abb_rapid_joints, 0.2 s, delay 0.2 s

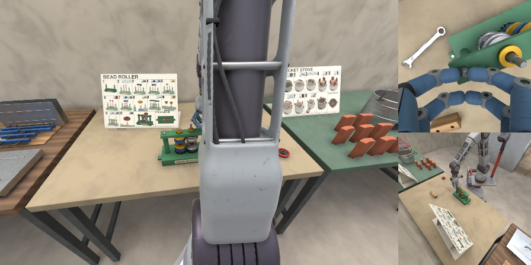R joints 53 14 119 0 46 -74, 570 -355 142, 0 0 -100, 93 36 0, 9, tips 18 -13 131, 18 12 130, -18 7 131, -18 -7 131. Torso joints 344. Head -56 37. Camera 283 118 530, 45 -66 -60, -82 -57 0
MoveAbsJ [52.9,14.5,119.4,-0.4,46.0,-73.7], vmax, fine, tool0;
g_MoveTo 9.4;
Set_thumb [18.2,-13.0,130.6];
Set_index [18.4,12.4,130.4];
Set_middle [-18.4,7.1,130.8];
Set_ring [-18.4,-6.9,131.0];
Set_torso [344.0];
Set_head [-55.5,37.0];

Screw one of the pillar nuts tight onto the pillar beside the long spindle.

MoveAbsJ [53.2,14.5,119.4,-0.4,46.1,-66.3], vmax, fine, tool0;
g_MoveTo 0.0;
Set_thumb [18.2,-7.8,128.0];
Set_index [18.4,5.0,127.3];
Set_middle [-18.4,1.6,127.4];
Set_ring [-18.4,-1.2,127.6];
Set_head [-55.4,37.0];
